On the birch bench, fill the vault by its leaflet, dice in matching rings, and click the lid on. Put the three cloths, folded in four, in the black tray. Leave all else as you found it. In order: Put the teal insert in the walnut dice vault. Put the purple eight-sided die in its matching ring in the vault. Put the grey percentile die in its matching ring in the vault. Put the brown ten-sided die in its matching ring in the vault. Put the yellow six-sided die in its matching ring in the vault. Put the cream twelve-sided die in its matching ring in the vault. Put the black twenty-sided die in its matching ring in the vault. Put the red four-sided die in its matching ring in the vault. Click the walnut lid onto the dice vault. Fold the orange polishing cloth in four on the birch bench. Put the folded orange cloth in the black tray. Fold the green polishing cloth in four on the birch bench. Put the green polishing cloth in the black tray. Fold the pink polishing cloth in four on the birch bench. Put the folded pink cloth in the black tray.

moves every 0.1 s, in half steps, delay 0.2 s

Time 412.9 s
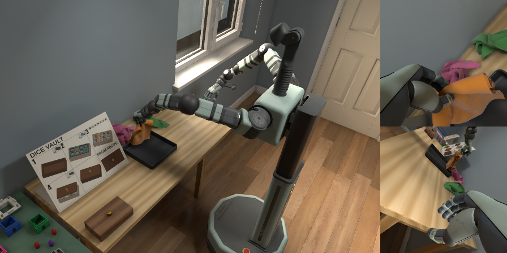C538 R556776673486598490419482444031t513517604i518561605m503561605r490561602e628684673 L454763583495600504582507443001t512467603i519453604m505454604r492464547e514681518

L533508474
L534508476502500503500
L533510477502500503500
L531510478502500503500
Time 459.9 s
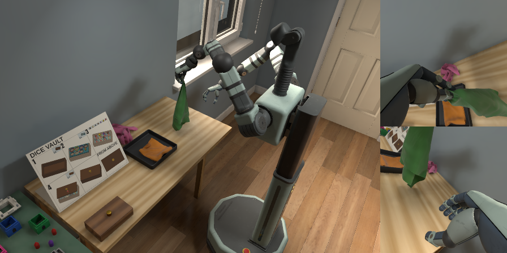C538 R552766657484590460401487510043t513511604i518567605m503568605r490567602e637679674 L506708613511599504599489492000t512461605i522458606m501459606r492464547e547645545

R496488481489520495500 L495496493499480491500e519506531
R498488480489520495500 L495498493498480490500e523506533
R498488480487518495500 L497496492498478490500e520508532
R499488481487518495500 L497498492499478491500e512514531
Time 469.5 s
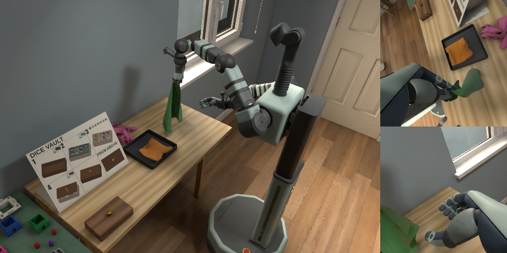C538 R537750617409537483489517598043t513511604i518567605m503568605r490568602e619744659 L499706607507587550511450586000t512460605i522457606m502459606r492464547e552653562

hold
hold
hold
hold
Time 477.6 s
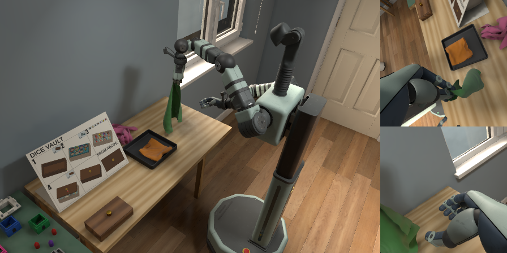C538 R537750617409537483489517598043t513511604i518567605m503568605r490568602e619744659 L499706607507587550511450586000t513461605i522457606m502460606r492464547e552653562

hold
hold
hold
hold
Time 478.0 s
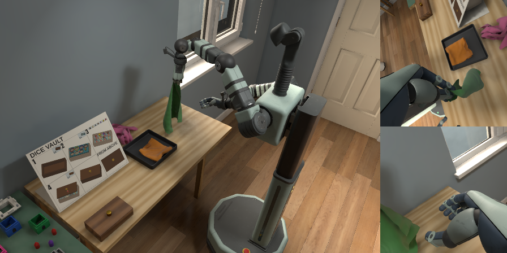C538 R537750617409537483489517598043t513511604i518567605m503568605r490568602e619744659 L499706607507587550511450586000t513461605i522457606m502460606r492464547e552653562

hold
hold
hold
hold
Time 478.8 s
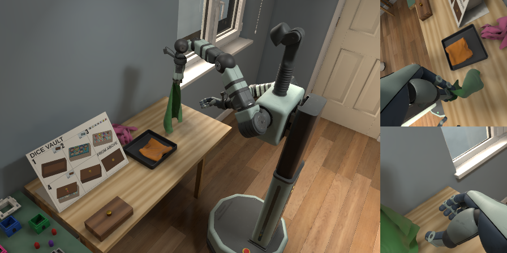C538 R537750617409537483489517598043t513511604i518567605m503568605r490568602e619744659 L499706607507587550511450586000t513461605i522457606m502460606r492464547e552653562

hold
hold
hold
hold
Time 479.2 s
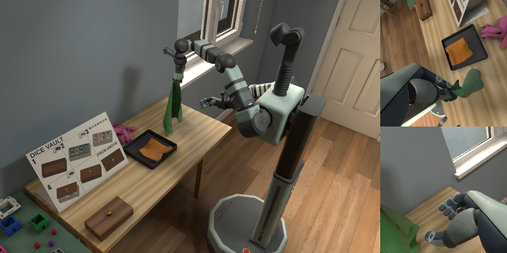C538 R537750617409537483489517598043t513511604i518567605m503568605r490568602e619744659 L499706607507587550511450586000t513461605i522457606m502460606r492464547e552653562

hold
hold
hold
hold
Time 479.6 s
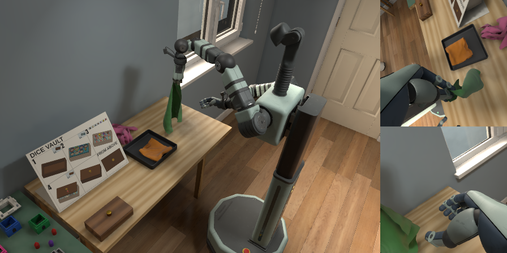C538 R537750617409537483489517598043t513511604i518567605m503568605r490568602e619744659 L499706607507587550511450586000t513461605i522457606m502460606r492464547e552653562

hold
hold
hold
hold
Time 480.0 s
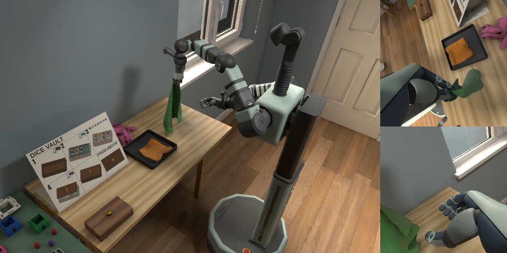C538 R537750617409537483489517598043t513511604i518567605m503568605r490568602e619744659 L499706607507587550511450586000t513461605i522457606m502460606r492464547e552653562

hold
hold
hold
hold
hold
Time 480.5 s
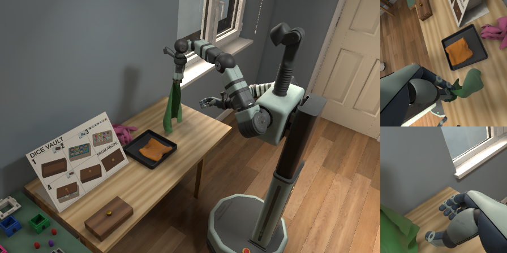C538 R537750617409537483489517598043t513511604i518567605m503568605r490568602e619744659 L499706607507587550511450586000t513461605i522457606m502460606r492464547e552653562

hold
hold
hold
hold
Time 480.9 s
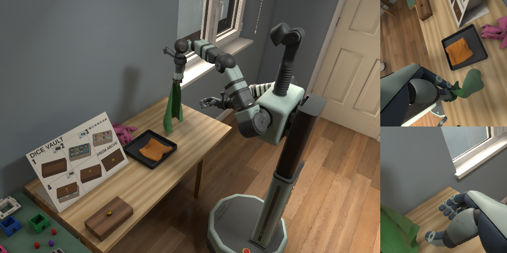C538 R537750617409537483489517598043t513511604i518567605m503568605r490568602e619744659 L499706607507587550511450586000t513461605i522457606m502460606r492464547e552653562

hold
hold
hold
hold
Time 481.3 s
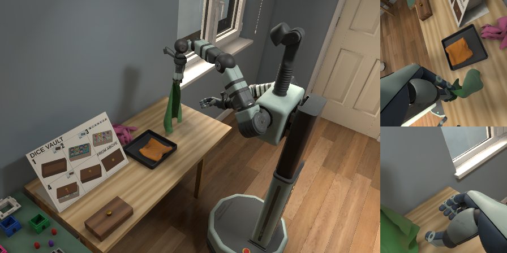C538 R537750617409537483489517598043t513511604i518567605m503568605r490568602e619744659 L499706607507587550511450586000t513461605i522457606m502460606r492464547e552653562

hold
hold
hold
hold
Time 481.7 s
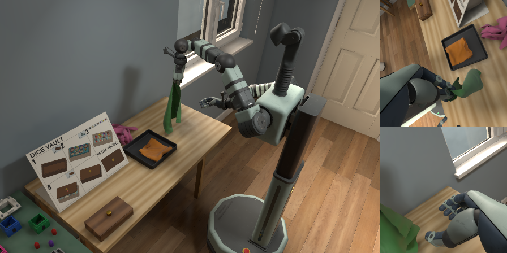C538 R537750617409537483489517598043t513511604i518567605m503568605r490568602e619744659 L499706607507587550511450586000t513461605i522457606m502460606r492464547e552653562

hold
hold
hold
hold
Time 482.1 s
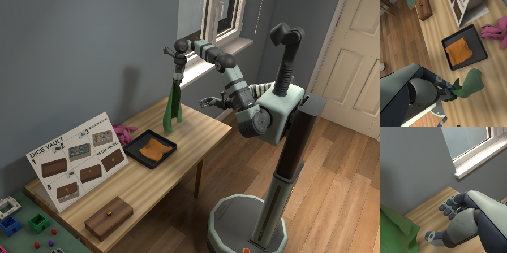C538 R537750617409537483489517598043t513511604i518567605m503568605r490568602e619744659 L499706607507587550511450586000t513461605i522457606m502460606r492464547e552653562

hold
hold
hold
hold
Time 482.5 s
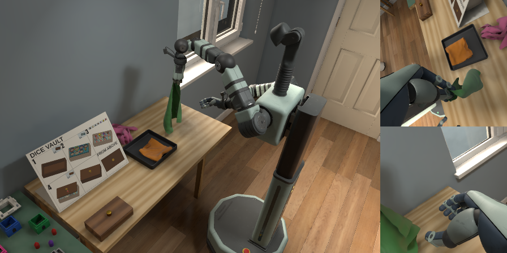C538 R537750617409537483489517598043t513511604i518567605m503568605r490568602e619744659 L499706607507587550511450586000t513461605i522457606m502460606r492464547e552653562

hold
hold
R500500497 L503500498500498500500
R498500497 L503498498499494498500
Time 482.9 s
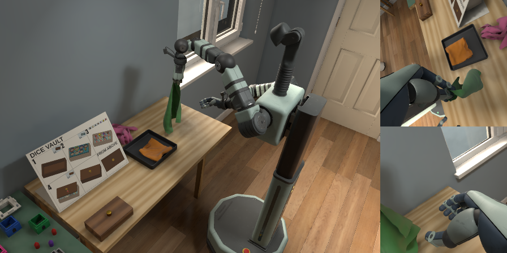C538 R537750617409537483489517598043t513511604i518567605m503568605r490568602e619744659 L499706607507587550511450586000t513461605i522457606m502460606r492464547e552653562

R494498499500502500500 L503498498499492496500
R493496497500504503500 L503498498501490494500
R493498497 L503500498501490494500
R493498497500502500500 L505500497498490494500
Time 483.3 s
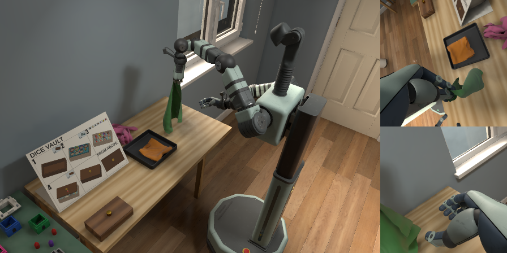C538 R536750617408537484490517598043t513511604i518567605m503568605r490568602e619744658 L499706607506587549506450586000t513461605i522457606m502460606r492464547e552654563

R493498497500504500500 L505500497498490494500
R494498499 L504498499501490494500
R494496499 L503498498501490494500
R493498497500502500500 L503500498500490493500e494508502
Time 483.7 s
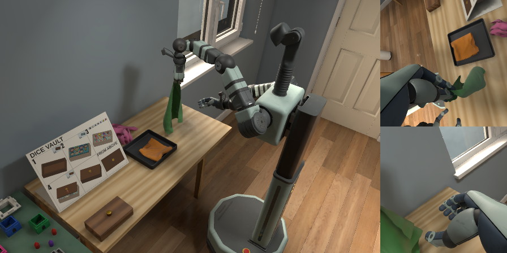C538 R534749617408536486492517598043t513511604i518567605m503568605r490568602e617744657 L500706607506587549497451587000t513461605i522457606m502460606r492464547e552656565

R493498497500504500500 L503500498500490493500
R493498497500504500500 L502498496498488494500
R493498497501504502500 L503498498499488496500e493504500
R494498499 L504500499501490494500
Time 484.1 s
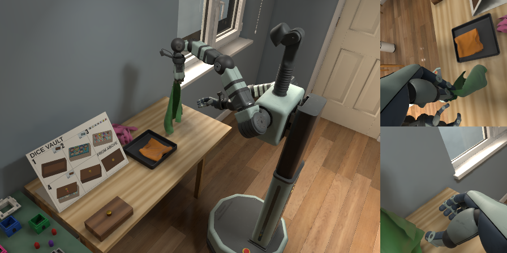C538 R532749617407536488494517598043t513511604i518567605m503568605r490568602e615744657 L500706607507587550488451587000t513461605i522457606m502460606r492464547e551657565

R494498499500502500500 L503498498501490494500
R493498497498502501500 L503500498498490494500e490506500
R493498497498504501500 L504498499498490494500
R493496497 L505498497501490494500
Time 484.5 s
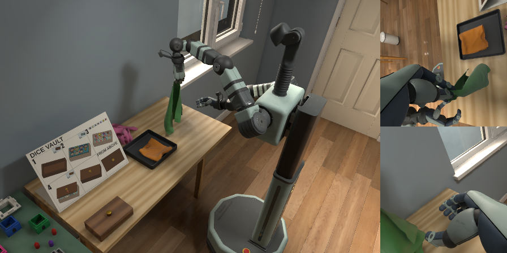C538 R531749617407536490496517598043t513511604i518567605m503568605r490568602e613744656 L500706607506587550479453586000t513461605i522457606m502460606r492464547e550657565

R493498497501504502500 L505498497501490494500
R494498499 L504498499500490493500e489508498
R494498499500502500500 L504500499498490494500
R493498500500502500500 L503500498500490493500
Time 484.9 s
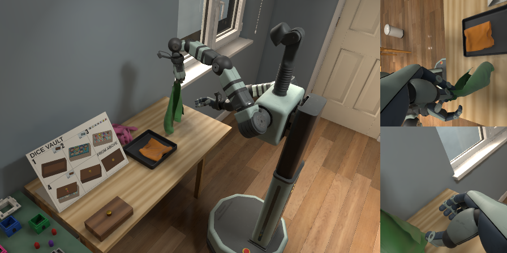C538 R529749617406534493498517599043t513511604i518567605m503568605r490568602e611743655 L501706608506587550471454584000t513461605i522457606m502460606r492464547e549657564

R493498497500504500500 L503498498501488494500e488506496
R493496497 L503498498501488494500
R493496497500502503500 L505498497499490496500
R494498499500502503500 L503500498498490494500e489506495
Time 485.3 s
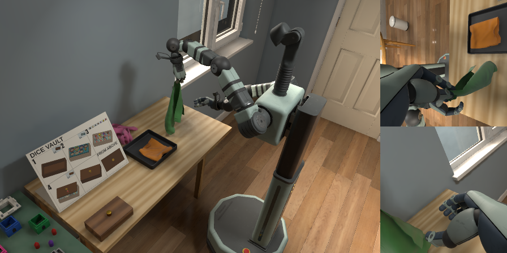C538 R527749618406535494500518598043t513511604i518567605m503568605r490568602e610743654 L501706608507586550462456581000t513461605i522457606m502460606r492464547e548658564

R496498501500502500500 L504500499499492496500
R497498500500502500500 L503498498500494497500
R500498497
hold
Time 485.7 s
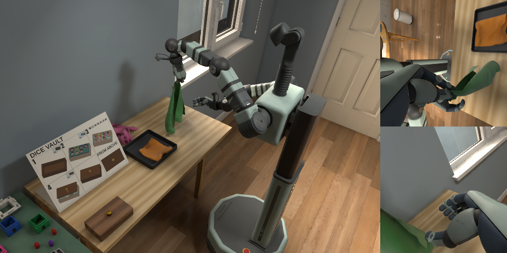C538 R526748618406534496502518598043t513511604i518567605m503568605r490568602e608742653 L501706608506587549455458579000t513461605i522457606m502460606r492464547e546658562

hold
hold
hold
hold
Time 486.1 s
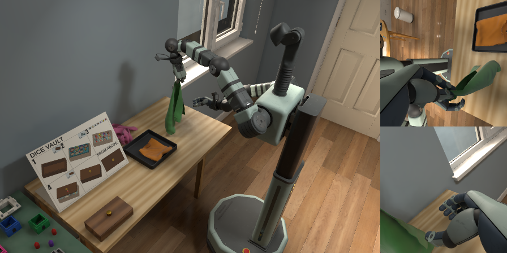C538 R526748618406533496502518598043t513511604i518567605m503568605r490568602e608742653 L501706608506587550455458579000t513461605i522457606m502461606r492464547e546658562

hold
hold
hold
hold
hold
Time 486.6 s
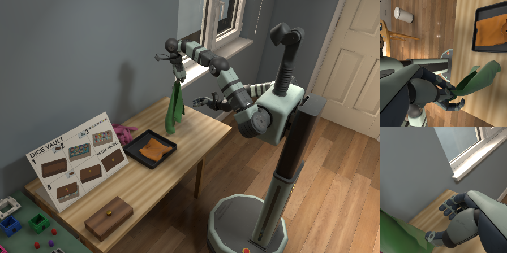C538 R526748618406533496502518598043t513511604i518567605m503568605r490568602e608742653 L501706608506587550455458579000t513461605i522457606m502461606r492464547e546658562

hold
hold
hold
hold
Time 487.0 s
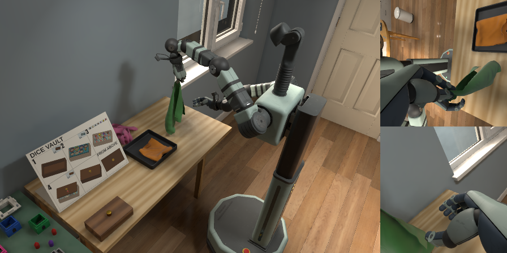C538 R526748618406533496502518598043t513511604i518567605m503568605r490568602e608742653 L501706608506587550455458579000t513461605i522457606m502461605r492464547e546658562

hold
hold
hold
hold
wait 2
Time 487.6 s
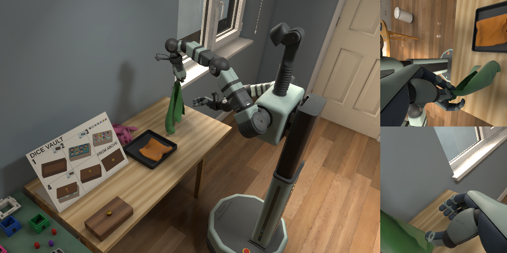C538 R526748618406533496502518598043t513511604i518567605m503568605r490568602e608742653 L501706608506587550455458579000t513461605i522457606m502461605r492464547e546658562

hold
hold
hold
hold
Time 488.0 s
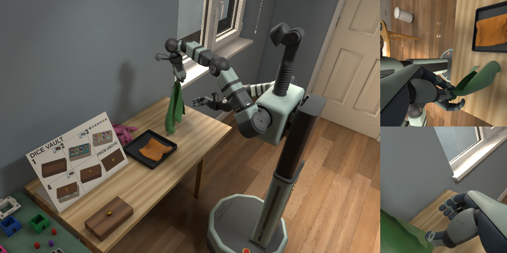C538 R526748618406533496502518598043t513511604i518567605m503568605r490568602e608742653 L501706608506587550455458579000t513461605i522457606m502461605r492464547e546658562

hold
hold
hold
hold
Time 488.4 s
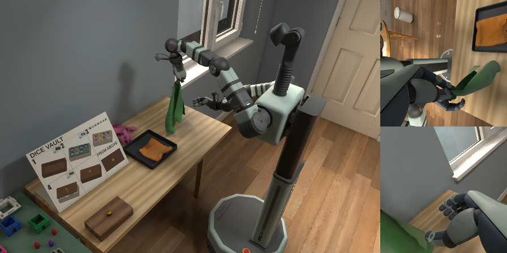C538 R526748618406533496502518598043t513511604i518567605m503568605r490568602e608742653 L501706608506587550455458579000t513461605i522457606m502461605r492464547e546658562

hold
hold
hold
hold
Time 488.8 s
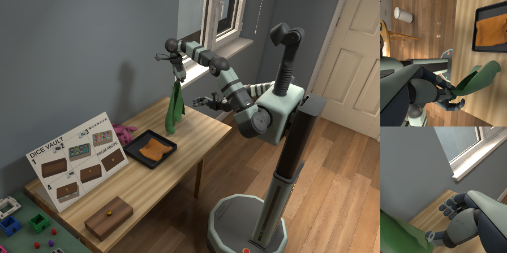C538 R526748618406533496502518598043t513511604i518567605m503568605r490568602e608742653 L501706608506587550455458579000t513461605i522457606m502461605r492464547e546658562

hold
hold
hold
hold
hold
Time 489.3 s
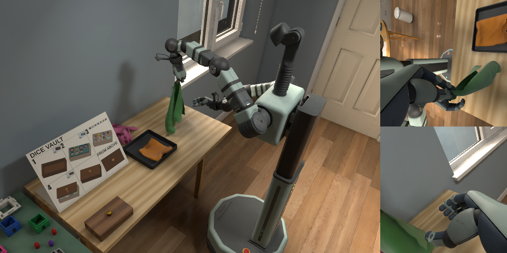C538 R526748618406533496502518598043t513511604i518567605m503568605r490568602e608742653 L501706608506587550455458579000t513461605i522457606m502461605r492464547e546658562

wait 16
R498502497500502500500
R495504496497504500500
R493506493496506501500
R490506492494508502500
R489508491493508500500
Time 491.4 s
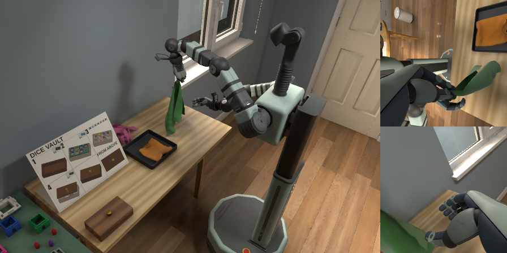C538 R525749617406534497503518598043t513511604i518567605m503568605r490568602e607742652 L501706608506587550455458579000t513461605i522457606m502461605r492464547e546658562

R490508492493508500500
R490508492494508502500
R490508492494508502500
R488508494493508500500
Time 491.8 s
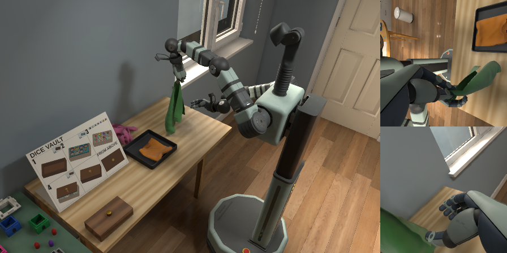C538 R522751616406533501509523597043t513511604i518567605m503568605r490568602e604744649 L501706608506587550455458579000t513461605i522457606m502461605r492464547e546658562

R489508491493508500500
R490508492494508502500
R490508492494508502500
R488508494493508500500
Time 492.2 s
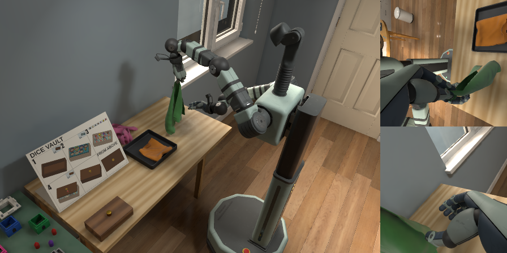C538 R520753615406533505515528595043t513511604i518567605m503568605r490568602e602744646 L501706608506587550455458579000t513461605i522457606m502461605r492464547e546658562

R490508492493508500500
R493506493496506501500
R495504493497504502500
R499502498498502501500
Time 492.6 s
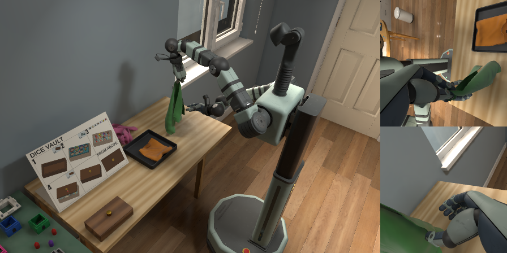C538 R517755614406532509520533592043t513511604i518567605m503568605r490568602e599744643 L501706608506587550455458579000t513461605i522457606m502461605r492464547e546658562

hold
hold
R502498499
hold
hold
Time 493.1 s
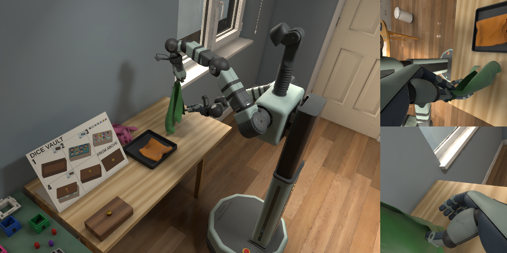C538 R516755613406532510522534592043t513511604i518567605m503568605r490568602e598744642 L501706608506587550455458579000t513461605i522457606m502461605r492464547e546658562

hold
hold
hold
hold
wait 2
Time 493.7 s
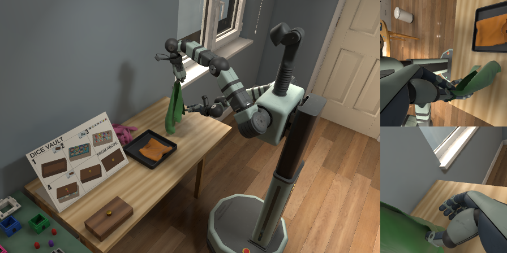C538 R516755613406532510522534592043t513511604i518567605m503568605r490568602e598744642 L501706608506587550455458579000t513461605i522457606m502461605r492464547e546658562

hold
hold
hold
hold
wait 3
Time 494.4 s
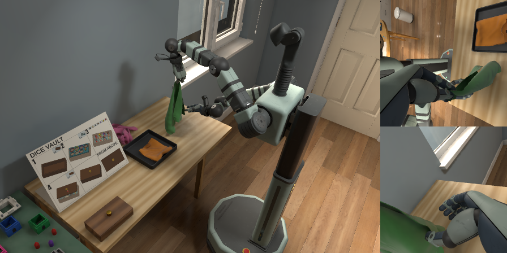C538 R516755613406532510522534592043t513511604i518567605m503568605r490568602e598744642 L501706608506587550455458579000t513461605i522457606m502461605r492464547e546658562

hold
hold
hold
hold
hold
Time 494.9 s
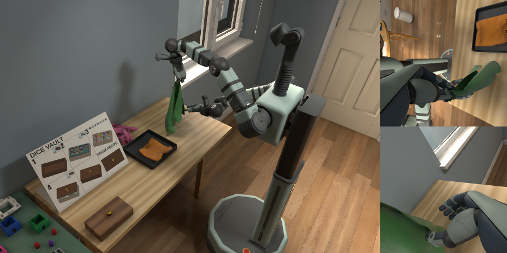C538 R516755613406532510522534592043t513511604i518567605m503568605r490568602e598744642 L501706608506587550455458579000t513461605i522457606m502461605r492464547e546658562

hold
hold
hold
hold
hold
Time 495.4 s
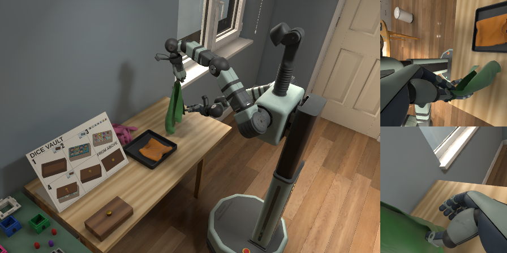C538 R516755613406532510522534592043t513511604i518567605m503568605r490568602e598744642 L501706608506587550455458579000t513461605i522457606m502461605r492464547e546658562

hold
hold
hold
hold
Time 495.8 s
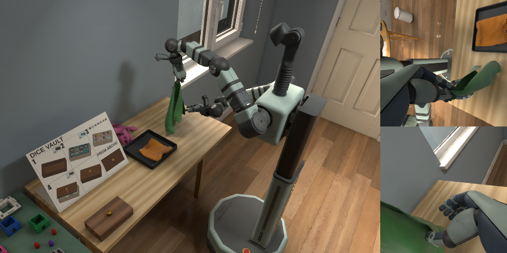C538 R516755613406532510522534592043t513511604i518567605m503568605r490568602e598744642 L501706608506587550455458579000t513461605i522457606m502461605r492464547e546658562

hold
hold
hold
hold
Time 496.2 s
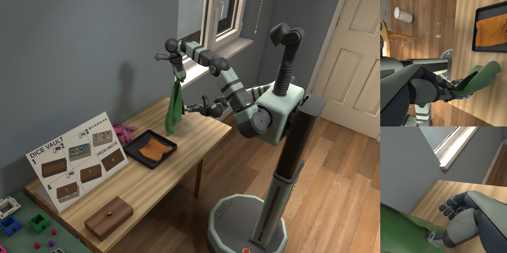C538 R516755613406532510522534592043t513511604i518567605m503568605r490568602e598744642 L501706608506587550455458579000t513461605i522457606m502461605r492464547e546658562

hold
hold
hold
hold
